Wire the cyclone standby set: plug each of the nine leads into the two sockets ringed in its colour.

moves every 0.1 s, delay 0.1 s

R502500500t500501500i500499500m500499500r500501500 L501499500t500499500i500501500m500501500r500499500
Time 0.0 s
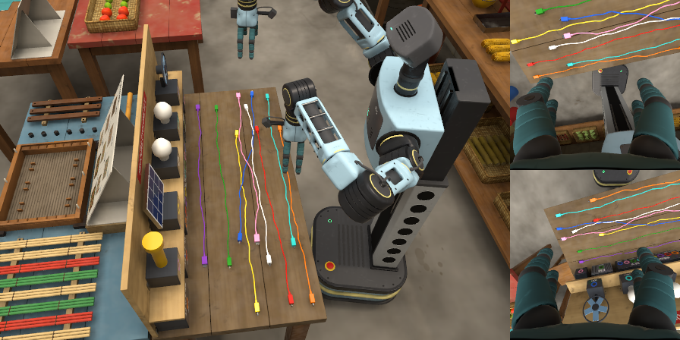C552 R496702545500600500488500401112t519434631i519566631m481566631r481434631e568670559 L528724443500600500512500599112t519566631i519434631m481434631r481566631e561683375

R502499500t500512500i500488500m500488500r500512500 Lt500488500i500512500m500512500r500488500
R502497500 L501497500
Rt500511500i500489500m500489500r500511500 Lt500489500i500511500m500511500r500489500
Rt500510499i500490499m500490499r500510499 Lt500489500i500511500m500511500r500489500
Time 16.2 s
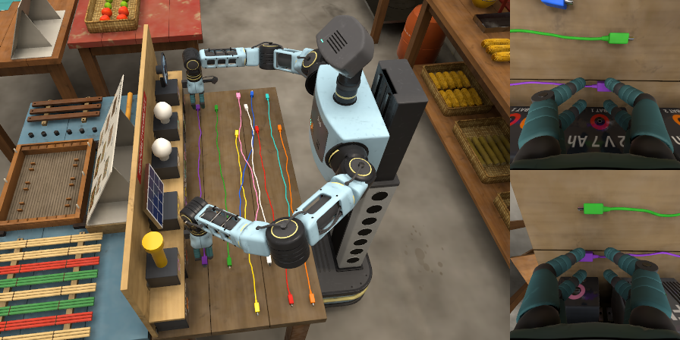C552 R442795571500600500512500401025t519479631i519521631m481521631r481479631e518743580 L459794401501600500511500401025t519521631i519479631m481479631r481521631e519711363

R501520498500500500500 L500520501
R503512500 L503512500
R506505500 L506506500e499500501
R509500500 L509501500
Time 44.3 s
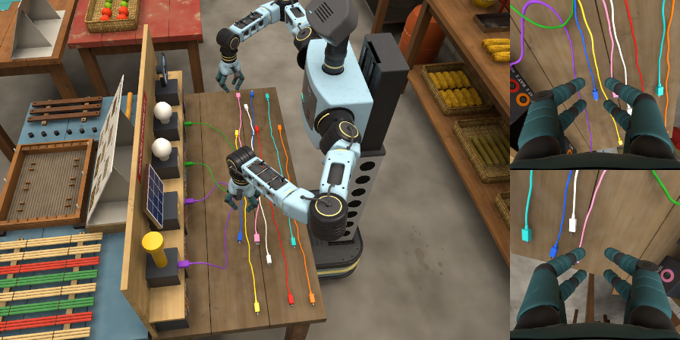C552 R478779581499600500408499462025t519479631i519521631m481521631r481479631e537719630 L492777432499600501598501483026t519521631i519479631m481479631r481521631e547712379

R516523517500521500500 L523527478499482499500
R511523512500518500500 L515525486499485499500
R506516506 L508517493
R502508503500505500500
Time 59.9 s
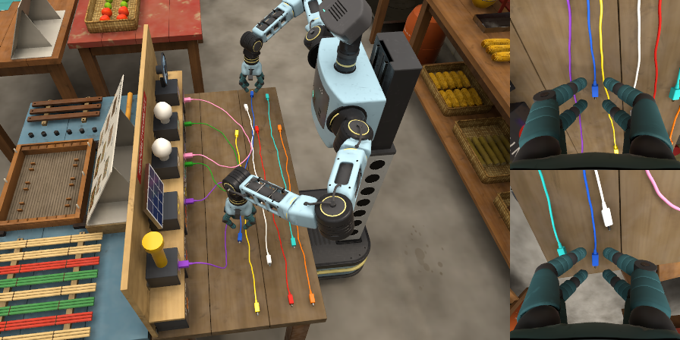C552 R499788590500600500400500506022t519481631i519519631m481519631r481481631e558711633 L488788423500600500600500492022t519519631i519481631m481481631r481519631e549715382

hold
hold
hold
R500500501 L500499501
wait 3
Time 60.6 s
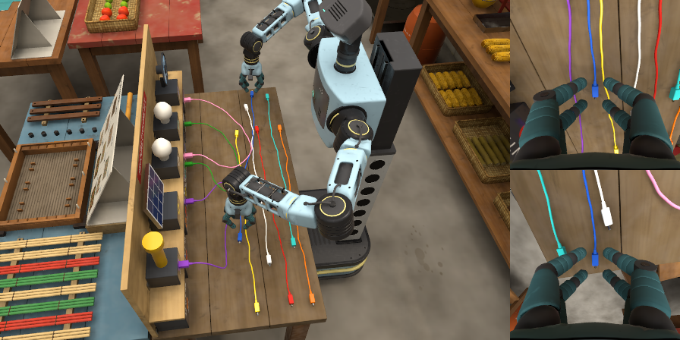C552 R499788590500600500400500506022t519481631i519519631m481519631r481481631e558711633 L487788424500600500600500492022t519519631i519481631m481481631r481519631e549715382

R501513500499499500500 L500514498500498500500
R501526500499498500500 L500527497499496500500
R501533499 L500534497
R500530499500499500500t500506500i500495500m500495500r500505500 L501530498t500495500i500505500m500505500r500495500
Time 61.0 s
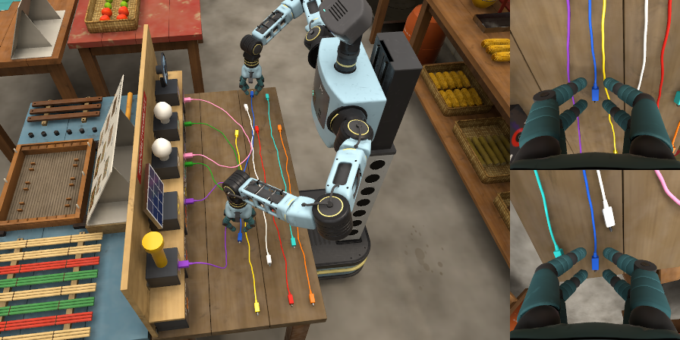C552 R499794590500600500400500505022t519481631i519519631m481519631r481481631e557711633 L487794423500600500600500494022t519519631i519481631m481481631r481519631e548716382

R501523500 L501523499e494503502
R502516500t500506500i500495500m500495500 L502516500t500495500i500505500m500505500r500495500
R502508500t500506500i500495500m500495500r500505500 L501509500t500495500i500505500m500505500r500495500
Rt500506500i500495500m500495500r500505500 Lt500495500i500505500m500505500r500495500
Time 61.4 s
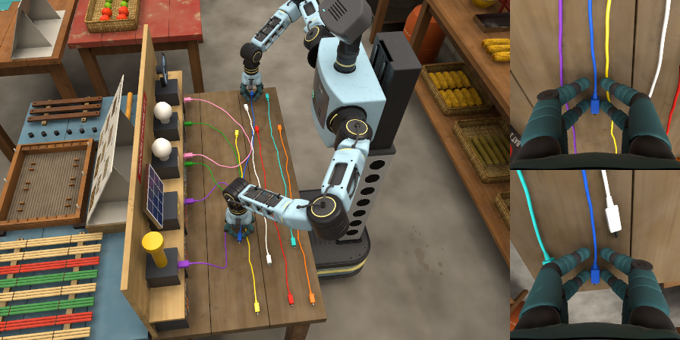C552 R499802590500600500400500504011t519487631i519514631m481515631r481485631e554714633 L487802423500600499600500495012t519514631i519486631m481485631r481515631e546717383

Rt500506500i500495500m500499500r500505500 Li500505500m500499500r500499500
Rt500506500i500495500m500500499r500499500 Lt499500500i500505500m500500499
Ri500495500m500500499 Lt500502500i500505500r500501499
Rt500506500i500495500 Li500505500
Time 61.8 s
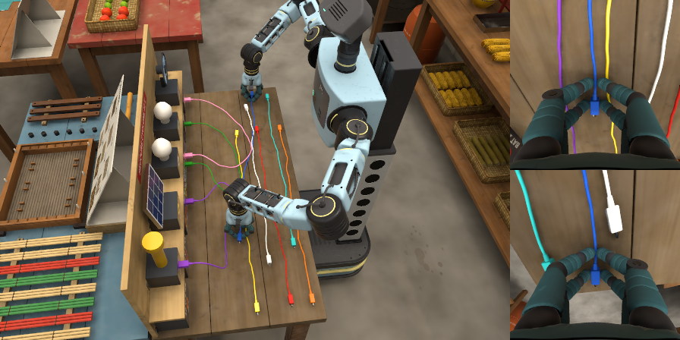C552 R499802590500600500400500504000t519493632i519510631m481515631r481486632e554715633 L487802423500600499600500495004t519511631i519491631m481485631r481514631e546718383

Rt500506499i500494499 Li500505500
Ri500493499 Li500505500m500499500
R500501500t500504498i500495498r500502499 Li500505500
Rt500517491i500476487m500479491r500522490 Lt500499500i500502499m500501500r500499500
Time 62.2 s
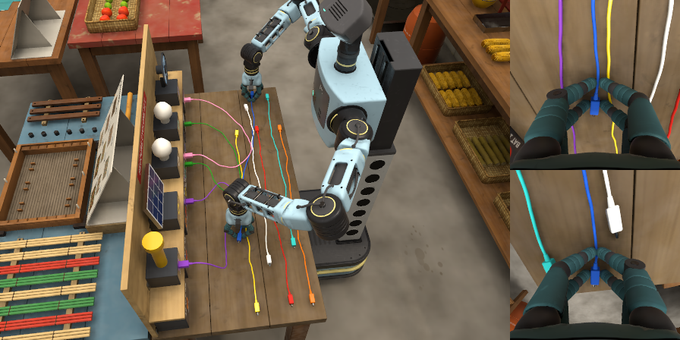C552 R499802590500600500400500504000t519495633i519509633m481515631r481485631e554715633 L487802423500600500600500495002t519513631i519495631m481485631r481515631e546718383

Rt500530480i500459469m500462475r500539474 Lt500485493i500520487m500521490r500479490
Rt500537469i500451451m500453459r500546458 Lt500473484i500536470m500539475r500462475
Rr500545459 Lt500466475i500544454m500546460r500454460
Rt499536470
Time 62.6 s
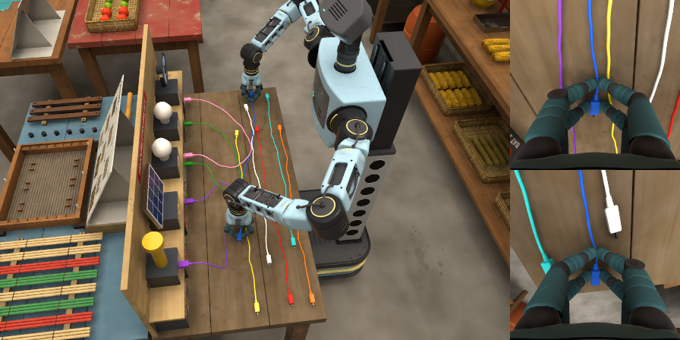C552 R499802590500600500400500504000t519497631i519507632m481512630r481489630e554715633 L487802423500600500600500495000t519511630i519497630m481489630r481512630e546718383

Rt499533473i500454453 Lt500467477i500542456
Lt500468477m500543461
hold
L501499500i500541457
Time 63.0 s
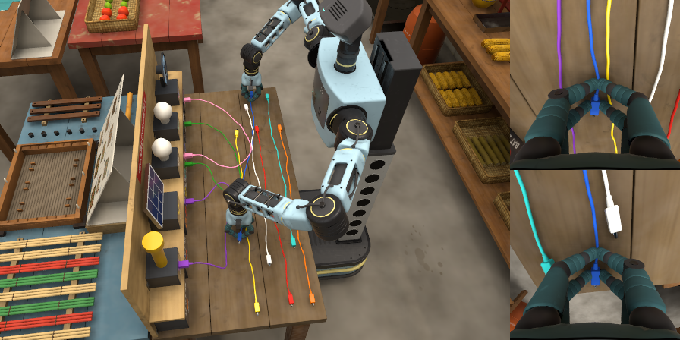C552 R499802590500600500400500504000t519498630i519507632m481512630r481489630e554715633 L487802423500600499600500495000t519508629i519499629m481489630r481512630e546718383

R500493499500496500500 L501493501500502500500
R499483497500489500500 L500483504500506500500t500470479
R497474494500483500500 L499472510500511500500
R495471491500479500500 L498465517500515500500
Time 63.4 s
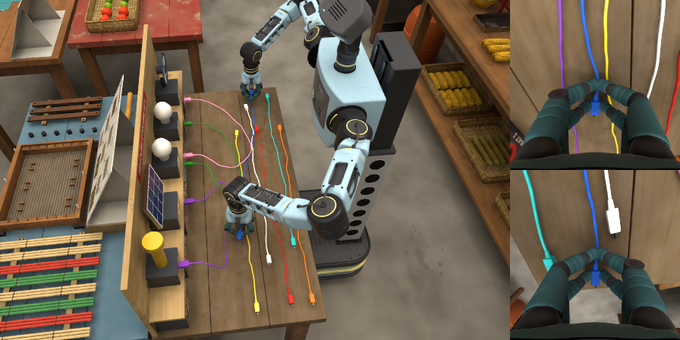C552 R498799590500600500400500497000t519498630i519507632m481512630r481489630e554714633 L487799424500600499600500491000t518508629i519499629m481489630r481512630e546717383

R492471488500478500500 L496463526500517500500
R490473485500478500500 L494463533500518500500
R489475483500478500500 L494466540500519500500e477486511
R488477481500478500500 L494470543501520500500e471485516
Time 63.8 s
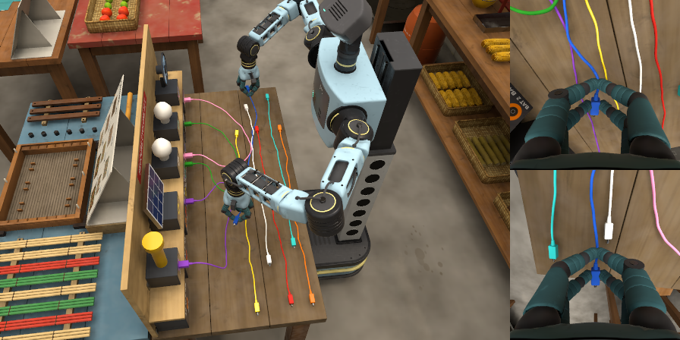C552 R495789586500600500404500472000t519498630i519507632m481512630r481489630e553714633 L486787433500600499596500472000t518508629i519499629m481489630r481512630e543714384

R487478480500478500500 L494476546501520499500
R487478479500479500500 L494480548501520499500
R487480478500479500500 L495487547500519500500
R487480477500479500500 L496492544500517500500
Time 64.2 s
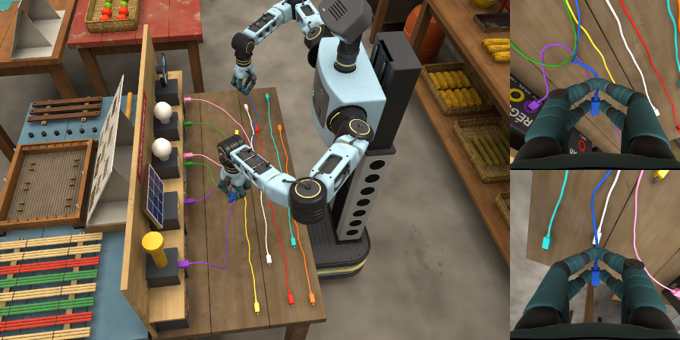C552 R491782579500600500415500448000t519498630i519507632m481512630r481489630e547718632 L483778448500600499586499450000t518508629i519499629m481489630r481512630e533709390

R487481479500479500500 L498497537500514500500
R488483480500481501500 L499499530501511500500
R492487485500486501500 L500501520501508500500
R496492491 L500500510
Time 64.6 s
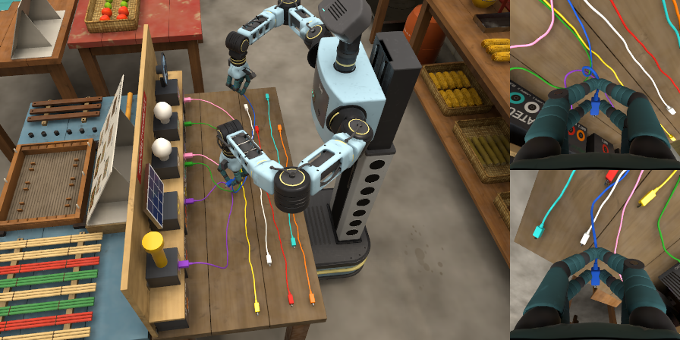C552 R486776572500600500430500429000t519498630i519507632m481512630r481489630e538723629 L482777461500600499577499436000t518508629i519499629m481489630r481512630e524708398

R499497497500497500500
hold
L501500500
hold
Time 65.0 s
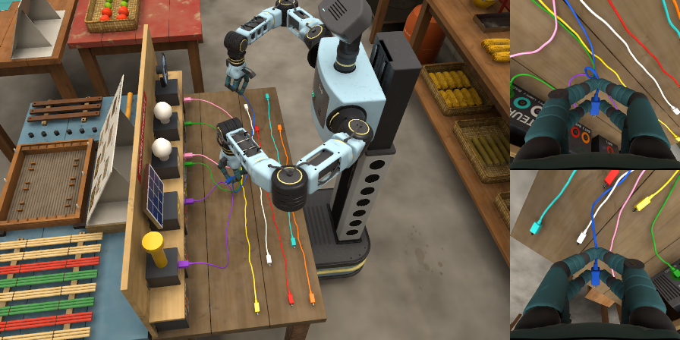C552 R485775571500600500433500426000t519498630i519507632m481512630r481489630e536724628 L482777463500600500575499434000t518508629i519499629m481489630r481512630e522709399

hold
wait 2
B504496500
R501499499 B513488500
B524478500
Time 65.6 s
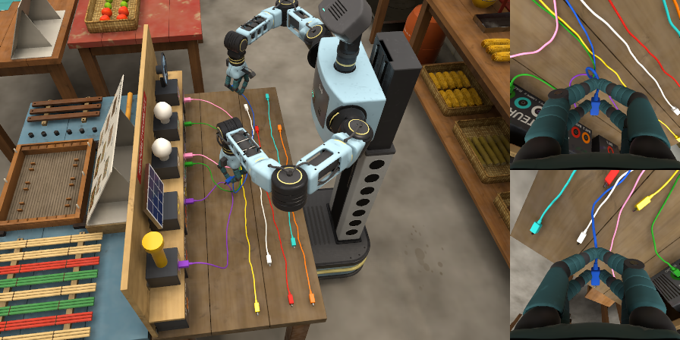C552 R485774571500600500433500426000t519498630i519507632m481512630r481489630e535724628 L482777463500600500575500434000t518508629i519498629m481489630r481512630e522709400

B528474500
B524478500
B512489500
hold
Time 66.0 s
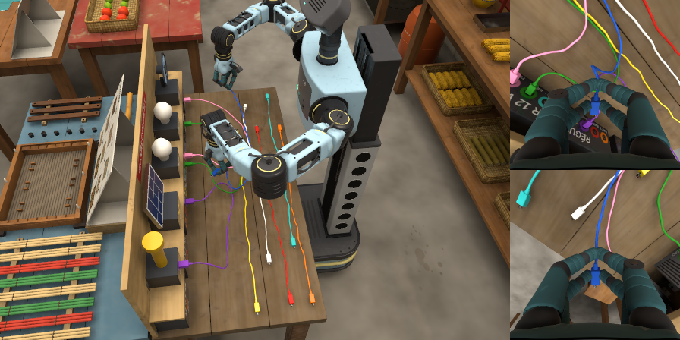C552 R472776581501600499433500426000t519498630i519507632m481512630r481489630e524724636 L469778473501600499575499434000t518508629i519498630m481489630r481512630e511709408

hold
hold
L498501501500500500500
L496501503
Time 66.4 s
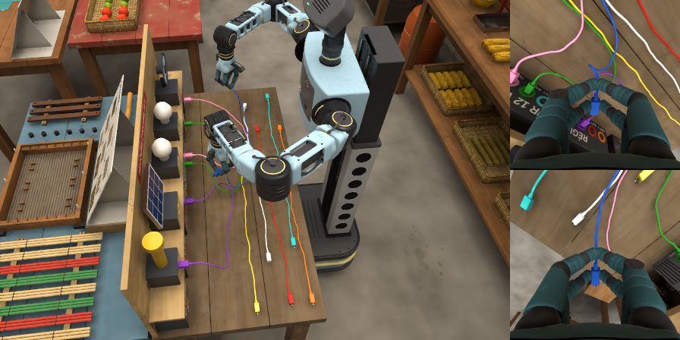C552 R474774579500600500433500426000t519498630i519507632m481512630r481489630e524724637 L472777471500600500575500434000t519508629i519498630m481489630r481512630e511709408

hold
hold
hold
hold
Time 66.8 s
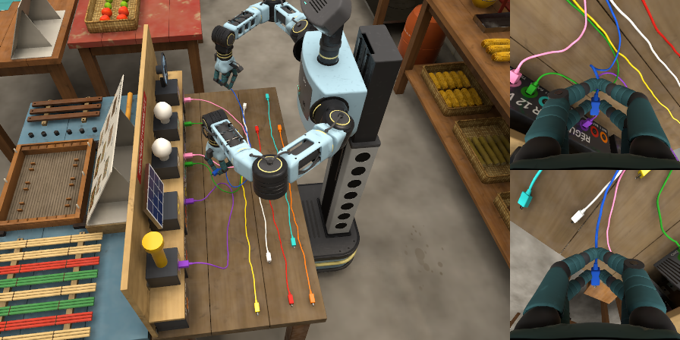C552 R473774579500600500433500426000t519498630i519507632m481512630r481489630e524724637 L471777472500600500575500434000t519508628i519498630m481489630r481512630e511709408

hold
hold
hold
hold
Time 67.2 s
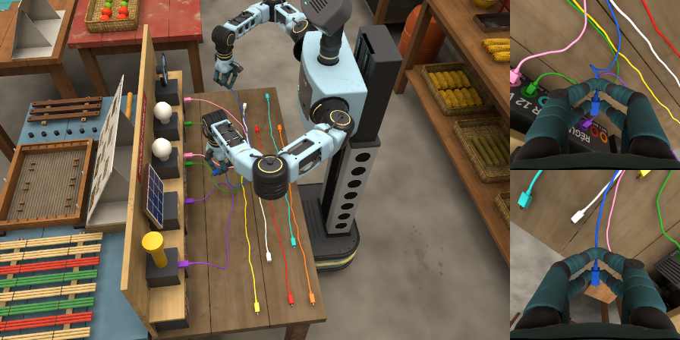C552 R473775579500600500433500426000t519498630i519507632m481512630r481489630e524724637 L471778472500600500575500434000t519508628i519498630m481489630r481512630e511709408

R496493492500493500500 L499503509500504500500
R491488485500486500500 L497506520500508500500
R486484480500480500500 L494510532500513500500
R484484478500479500500 L493513539500516500500
R484483478500479500500 L494514545501518500500
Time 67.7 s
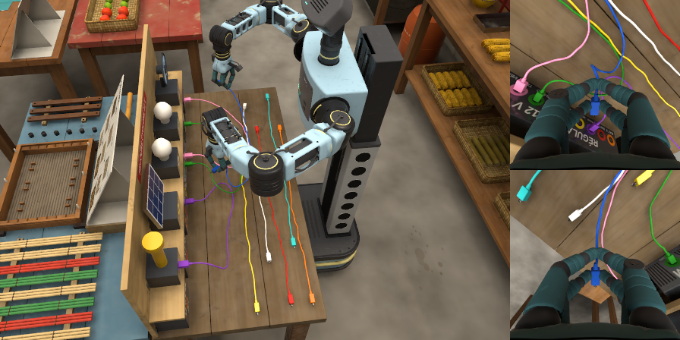C552 R471771576500600500443500418000t519498630i519507632m481512630r481489630e519726634 L470779477500600499570499429000t519508628i519498630m481489630r481512630e507710412

R483483477500479501500 L494515547501519501500e475508538
R482484478500478501500 L493515548501520501500e476507543
R482485478500478501500 L490516547500520501500
R481487479500478500500e475496479 L486517546500520501500
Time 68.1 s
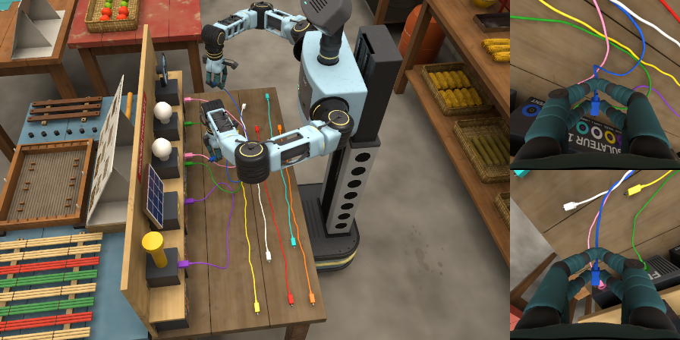C552 R464766568500600500465500406000t519498630i519507632m481512630r481489630e509728627 L467784493501600500553499415000t519507628i519499630m481489630r481512630e498712426

R479487479500479500500e476489479 L482517543501519501500
R477489480500479501500e477488478 L479516536501518501500
R476491482500479501500e480489480 L478514529501516501500
R476494485500480501500e483490482 L478511519501514501500
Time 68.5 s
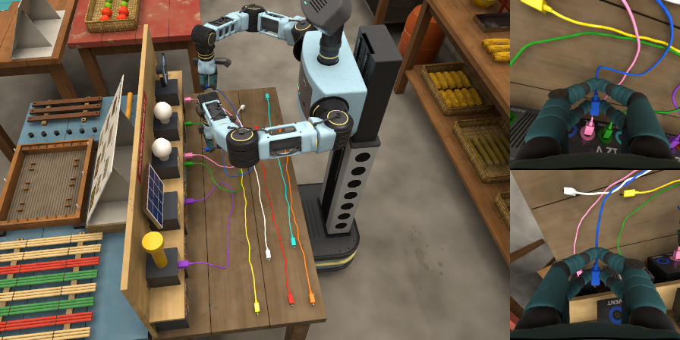C552 R457762561501600500490500400000t519498630i519507632m481512630r481489630e501726620 L462791508501600499532499405000t518507628i519499630m481489630r481512630e493716441

R478497489500483501500e486491484 L480508510501511501500
R486499494500489501500e492494491 L486504503
R493500497e496498495
R499499499 L499500499
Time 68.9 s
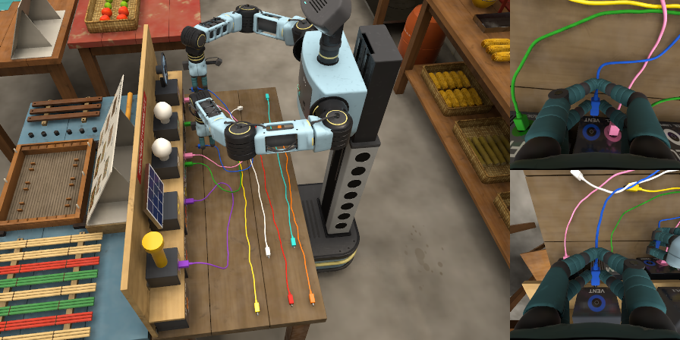C552 R449761558500600500511500401000t519498630i519507632m481512630r481489630e496723615 L454794514500600500519500402000t518507628i519499630m481489630r481512630e492719449

hold
hold
hold
hold
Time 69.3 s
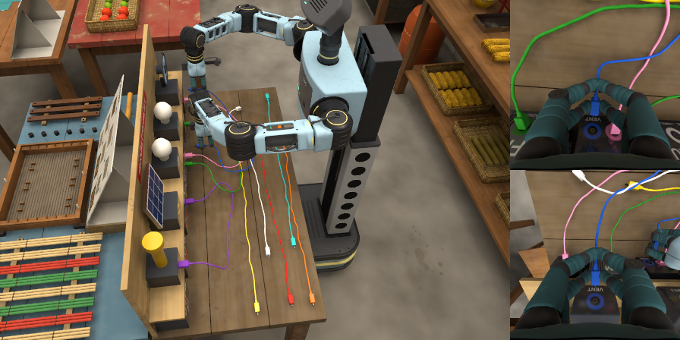C552 R448761558500600500513500401000t519498630i519507632m481512630r481489630e495723615 L454794514500600500518500402000t518507628i519499630m481489630r481512630e492719450

hold
R502499499 L501499498
hold
hold
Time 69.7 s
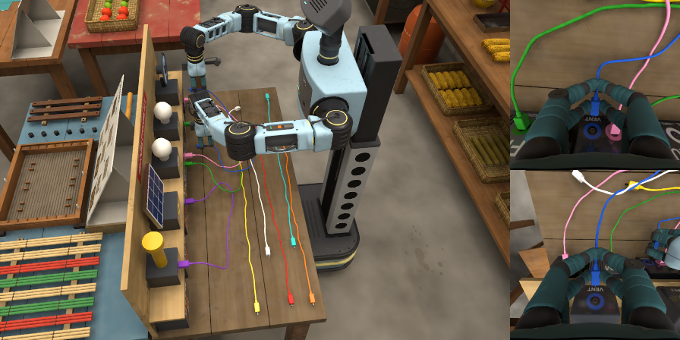C552 R448761558500600500512500401000t519498630i519507632m481512630r481489630e495723615 L454794514500600500518500402000t518507628i519499630m481489630r481512630e492719449

hold
hold
hold
hold
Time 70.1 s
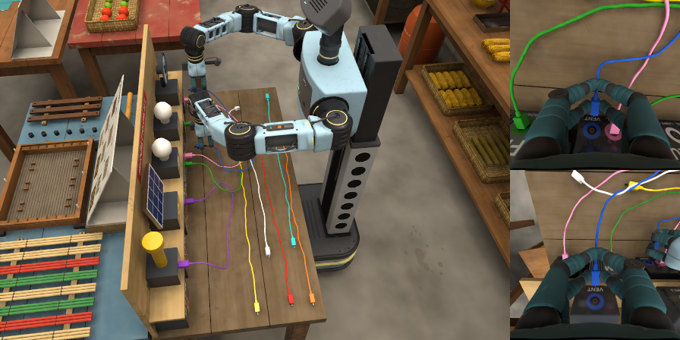C552 R448761557500600500512500401000t519498630i519507632m481512630r481489630e496723615 L454794513500600500518500402000t518507628i519499630m481489630r481512630e492719449

hold
hold
hold
hold
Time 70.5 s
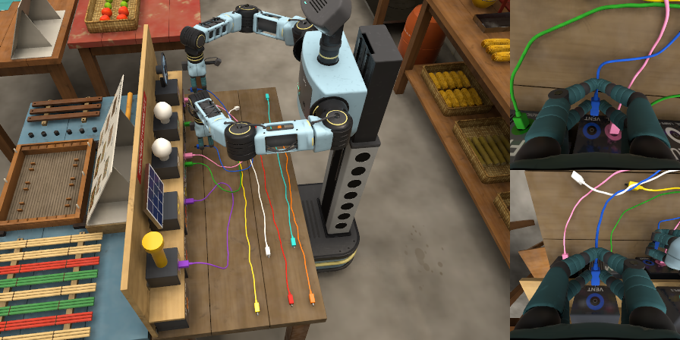C552 R448761557500600500512500401000t519498630i519507632m481512630r481489630e496723615 L454794513500600500518500402000t518507628i519499630m481489630r481512630e492719449

hold
hold
hold
hold
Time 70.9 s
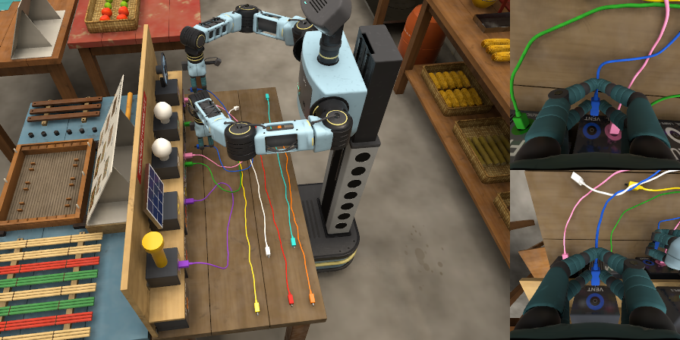C552 R448761557500600500512500401000t519498630i519507632m481512630r481489630e496723615 L454794513500600500518500402000t518507628i519499630m481489630r481512630e492719449

R492500497 L493500499
R483500496 L485501498
R479500496 L480501497
R481500497500500500500 L482501497
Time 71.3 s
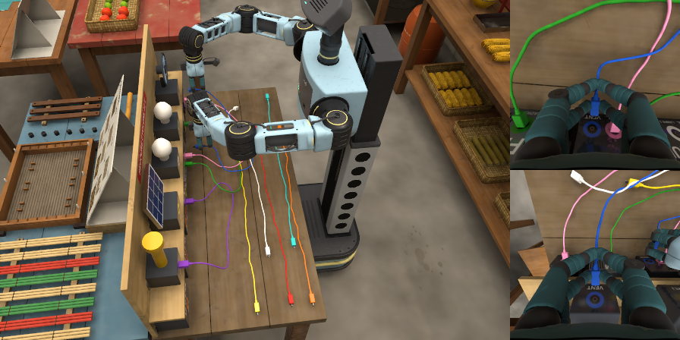C552 R446761557500600500512500401000t519498630i519507632m481512630r481489630e494723613 L452794513500600500518500402000t518507628i519499630m481489630r481512630e491720450

R487499498 L487499498
R491499498 L491499499
R492498498 L491499499
R491499498 L490499498
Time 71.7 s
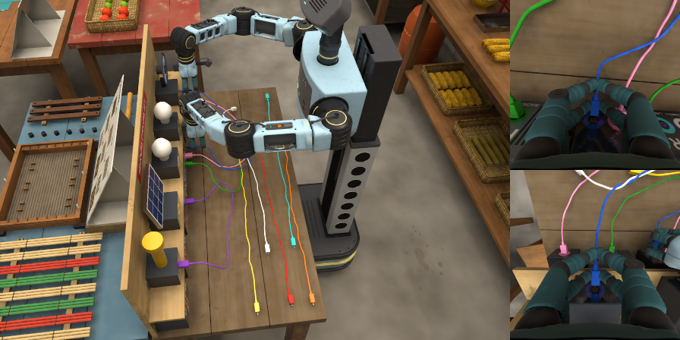C552 R440761556500600500512500401000t519498630i519507632m481512630r481489630e492723610 L446794513500600500518500402000t518507628i519499630m481489630r481512630e491721453

R489499498 L489499497
R488500497 L488499497
R488500497 L488500497
R488500497 L488501498
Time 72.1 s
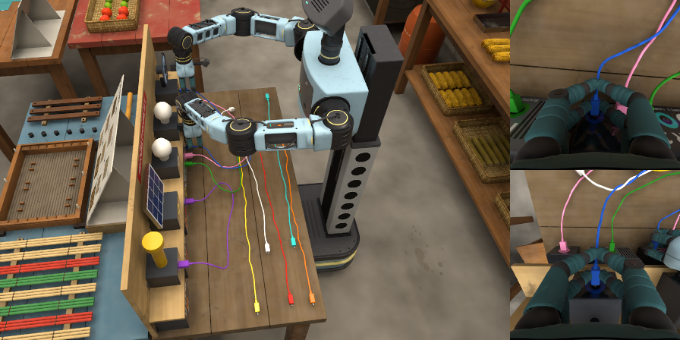C552 R438761556501600500512500401000t519498630i519507632m481512630r481489630e491723607 L444794513500600500518500402000t518507628i519499630m481489630r481512630e491722456

R489501498
hold
L493501498
hold
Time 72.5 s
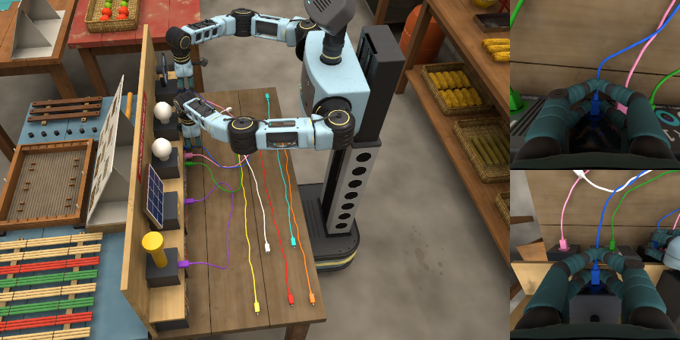C552 R436760556501600500512500401000t519498630i519507632m481512630r481489630e490722606 L442794513500600500518500402000t518507628i519499630m481489629r481512630e492723458

hold
hold
hold
hold
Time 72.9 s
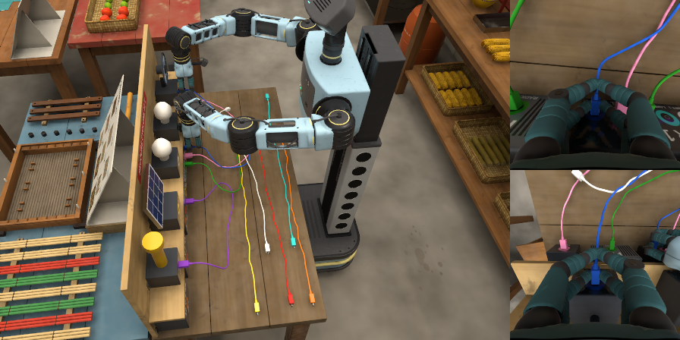C552 R436760556501600500513500401000t519498630i519507632m481512630r481489630e490722606 L442794513500600500518500402000t518507628i519499630m481489630r481512630e492723457

hold
hold
R493501498 L493501498
R497501498t500528478i500457461m500459466r500541466 L497501498t500475483i500537464m500540468r500459467
R500501499t500511492i500476483m500475486r500524486 L501501499t500489494i500518486m500523487r500475486
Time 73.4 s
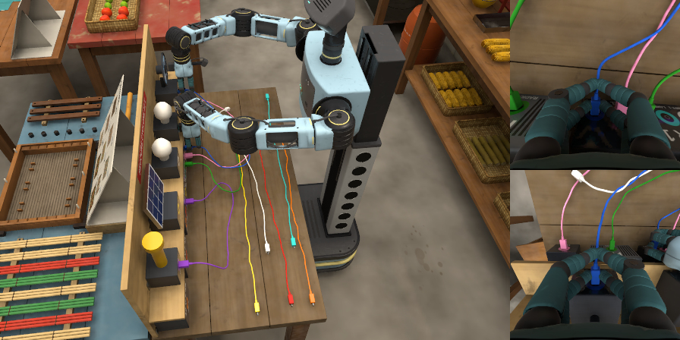C552 R436760556501600500513500401000t519498630i519507632m481512630r481489630e490722606 L442794513500600500518500402000t518507628i519499630m481489630r481512630e492723457

R501501499t500490499i500503497m500499498r500500498 Lt500506502i500492500m500500499r500499499
Rt500483501i500512500m500507501r500492501 L501501499t500511503i500483501m500492501r500506501
Ri500515501m500507501r500492501 Lt500513504m500491502r500507501
R502500499500501500500i500515501m500507501r500492501 L502498499t500512503i500488502m500491502r500506501
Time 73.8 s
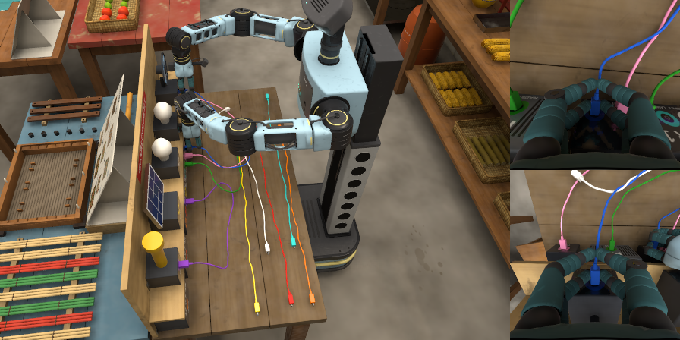C552 R436761556500600500512500401002t519491629i519508629m481514630r481486630e490722607 L442794513500600500518500402002t518511629i519493629m481487630r481515630e491722456

R508494499500505500500i500506501m500503501r500496501 L509489497m500496501
R514489499500510500500i500501500m500501500r500499500 L516478494t500500499m500499500r500501500
R519487499500513500500i500498500r500501500 L522470486m500501500
R522489497500515500500e504493508 L523466476r500499500e504476465
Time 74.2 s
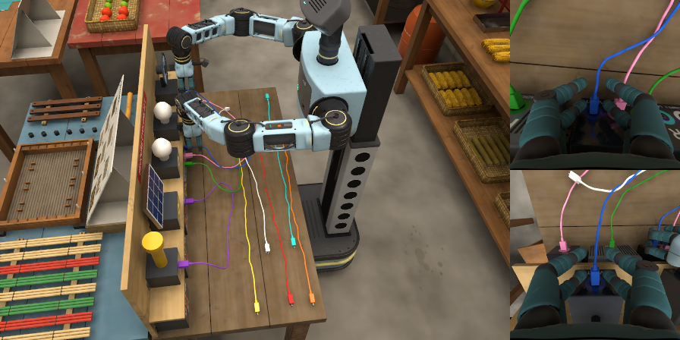C552 R438760556500600500508500400024t519481631i519521631m481520631r481480631e491722608 L444792512499600500518500402024t518522632i519482631m481480631r481520631e491720453

R524493495500516500500e505490510 L523465464t500498500m500501500e507476457
R524496494500516500500e505492509 L522466454
R524499494500516500500e505498508 L523470447500495499500
R524501494500516499500e504501506 L524474444500489499500
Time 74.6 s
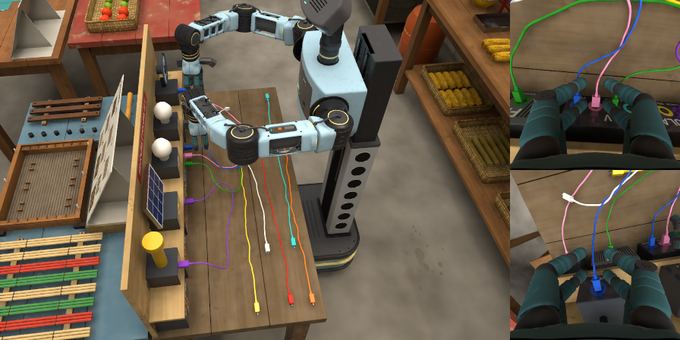C552 R445757555500600500489500401022t519481631i519519631m481519631r481481631e493720612 L451780502499600500518500402021t518519631i519481631m481481631r481519631e494712438

R524504493500516499500 L525480442500484499500
R523505493500516499500 L526485441499481498500
R523506492500516500500 L527491440499480498500
R523507492500516500500 L528495440499479499500
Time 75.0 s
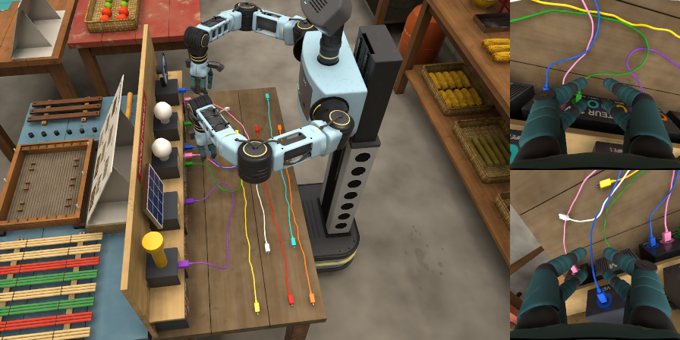C552 R453758553500600500470500405022t519481631i519519631m481519631r481481631e495720614 L459773482499600501533501406021t518518631i519481631m481481631r481519631e502708419

R523508492500515500500 L528498440500479499500
R522508493500515499500 L528500442500480499500e545500461
R521508493500515499500 L526502446500481499500e543501468
R521509493500516500500 L523503453499484499500e539503474
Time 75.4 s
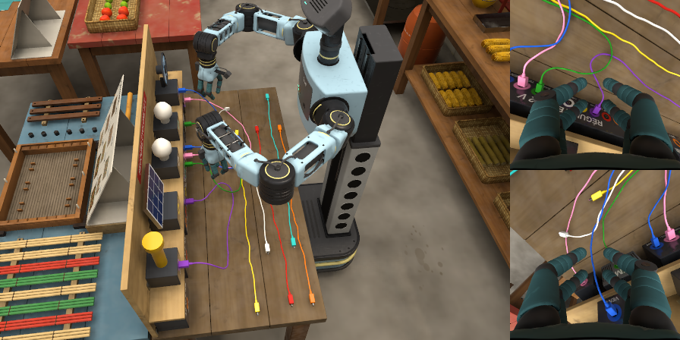C552 R461761550500600500453500412022t519481631i519519631m481519631r481481631e496722615 L468772462499600501555501416021t518518631i519481631m481481631r481519631e517709403

R519508494500514500500 L518503462499486499500
R517507495499512500500 L514502470499489499500
R511504498 L509501482
R506502499500504500500
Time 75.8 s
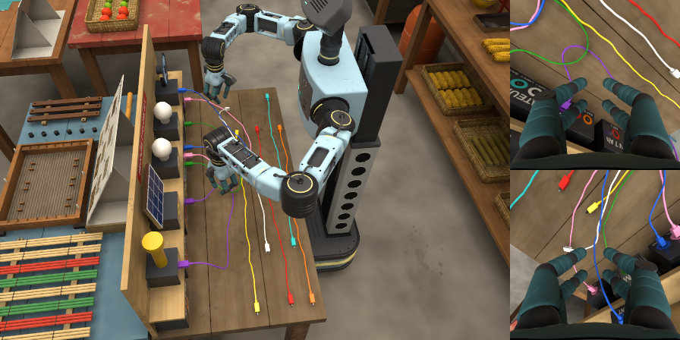C552 R467763547500600500439500421022t519481631i519519631m481519631r481481631e496723616 L474773447500600500568501427021t518518631i519481631m481481631r481519631e529710395

L502500498
hold
hold
hold
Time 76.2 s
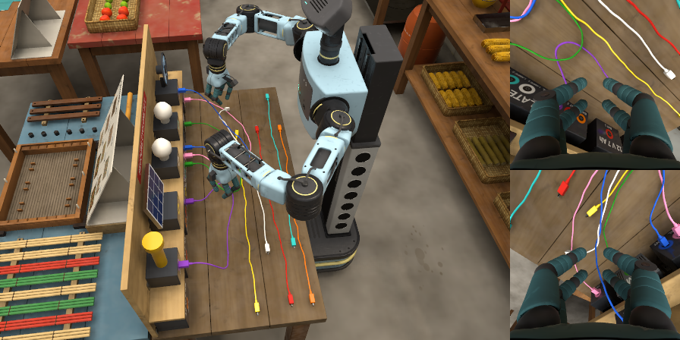C552 R468764547500600500436500423022t519481631i519519631m481519631r481481631e497724616 L475773445500600500570500429021t518518631i519481631m481481631r481519631e531710394

hold
R501500501 L501499501
R501500502 L501499502
hold
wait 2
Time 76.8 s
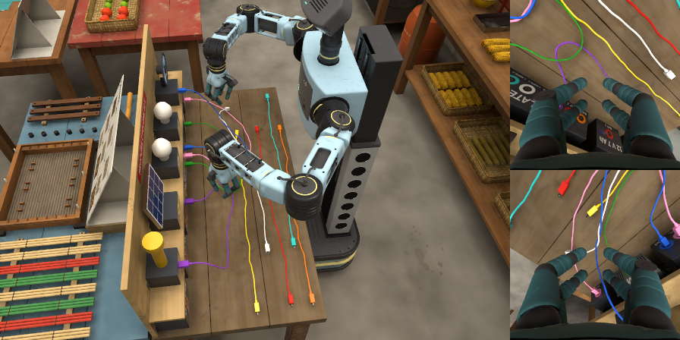C552 R468764547500600500436500423022t519481631i519519631m481519631r481481631e497724616 L475773445500600500570500429021t518518631i519481631m481481631r481519631e531710394

hold
B496501500
B485502500
B469504500
B454506499
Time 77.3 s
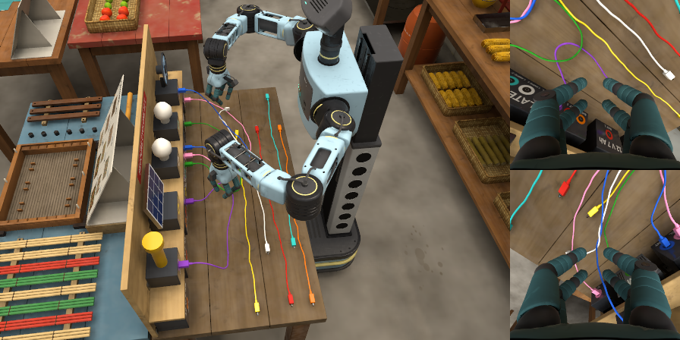C552 R469765547500600500436500423022t519481631i519519631m481519631r481481631e499724616 L476773445501600500570499429021t518518631i519481631m481481631r481519631e533710394

B445507499
B442508499
B445507500
B455506499
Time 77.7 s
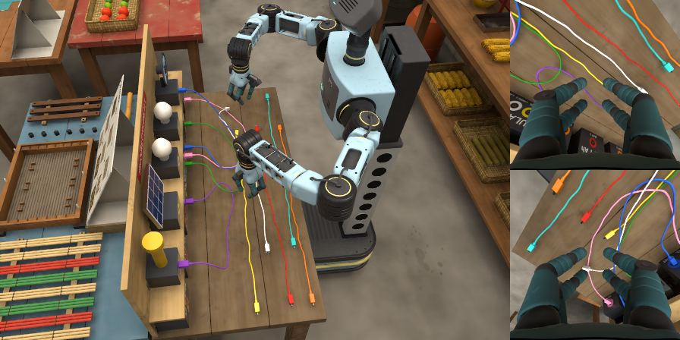C552 R492764546499600500436500423022t519481631i519519631m481519631r481481631e520724616 L499772445500600500570500429021t518518631i519481631m481481631r481519631e554710393

B469504500
B486502500
hold
hold
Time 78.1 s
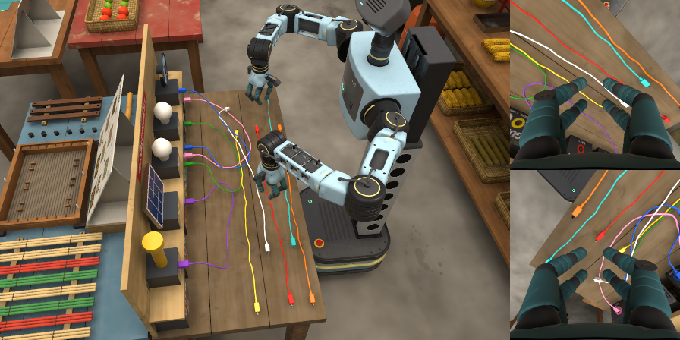C552 R506764546499600500436500423022t519481631i519519631m481519631r481481631e534724615 L513772444500600500570500429021t518518631i519481631m481481631r481519631e568710392

hold
hold
hold
hold
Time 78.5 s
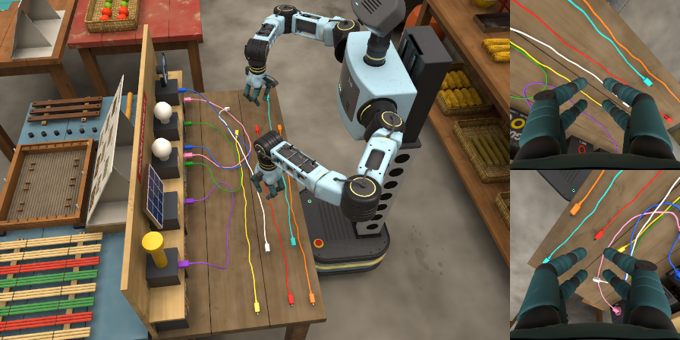C552 R505764546500600500436500423022t519481631i519519631m481519631r481481631e534724615 L511773444500600500570500428021t518518631i519481631m481481631r481519631e567710392

hold
hold
R507504498500505500500 L505501489500497500500
R514507496500510500500 L512503477500493500500
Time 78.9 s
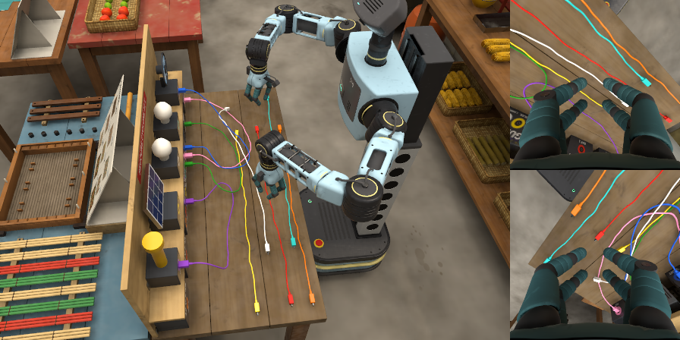C552 R505764546500600500436500423022t519481631i519519631m481519631r481481631e534724615 L512773444500600500570500429021t518518631i519481631m481481631r481519631e567710392

R519511495500514500500 L518505462500488500500
R520512494500515500500 L521506453500484500500
R519513494500516500500 L523507446500481500500
R519513494500516500500 L525507443499479500500
